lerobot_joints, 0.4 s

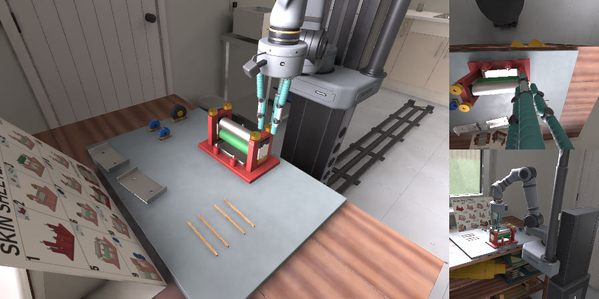R joints -16 -6 8 121 -16 61 144, 468 148 149, 0 0 -100, -67 74 0, 27. Torso joints 743. Base. Camera 914 474 467, -54 -60 -60, -76 65 3
{"j1.pos": -16.2, "j2.pos": -5.6, "j3.pos": 7.6, "j4.pos": 120.6, "j5.pos": -16.1, "j6.pos": 60.5, "j7.pos": 143.5, "grip.pos": 21, "t1.pos": 743.4, "forward.pos": 0.0, "left.pos": 0.0, "turn_left.pos": 0.0}

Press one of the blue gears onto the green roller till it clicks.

{"j1.pos": -16.2, "j2.pos": -5.7, "j3.pos": 7.3, "j4.pos": 120.2, "j5.pos": -16.4, "j6.pos": 61.4, "j7.pos": 143.5, "grip.pos": 26, "t1.pos": 743.4, "forward.pos": 0.0, "left.pos": 0.0, "turn_left.pos": 0.0}
